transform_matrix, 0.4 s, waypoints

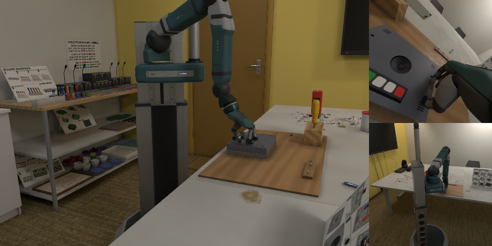R 344 331 53, -3 -8 -100, 64 77 -8, 7, tips 17 30 106, 18 63 108, 7 42 72. Base. Camera 1514 38 416, -97 5 -22, 5 100 -1
matrix: -0.770 0.638 -0.029 0.344 0.638 0.766 -0.082 0.331 -0.030 -0.081 -0.996 0.053; gripper: 0.007; thumb: 0.017 0.030 0.106; index: 0.018 0.063 0.108; middle: 0.007 0.042 0.072
base: 0.000 0.000 0.000

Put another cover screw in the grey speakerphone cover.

matrix: -0.761 0.648 -0.029 0.361 0.648 0.757 -0.081 0.342 -0.031 -0.081 -0.996 0.070; gripper: 0.008; thumb: 0.017 0.031 0.106; index: 0.018 0.064 0.108; middle: 0.007 0.043 0.073
